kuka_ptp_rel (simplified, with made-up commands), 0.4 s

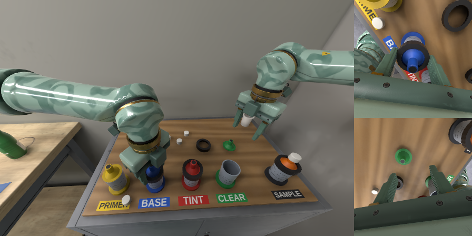R joints 135 53 -117 110 -99 101 -99, 462 -257 136, -2 5 -100, -87 -48 -1, 63. L joints 117 24 -96 124 -107 100 -62, 358 54 93, 0 0 -100, 77 -63 0, 58. Torso joints 271. Base. Camera 180 -5 418, 79 -4 -62, -6 -100 0

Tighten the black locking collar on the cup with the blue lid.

R: PTP_REL {A1 -4.38, A2 -3.68, A3 -2.78, A4 -19.56, A5 -0.65, A6 -0.02, A7 -14.82}
L: PTP_REL {A1 3.17, A2 -0.21, A3 -3.11, A4 0.43, A5 2.87, A6 -4.39, A7 -44.10}
L: GRIP(48.3)
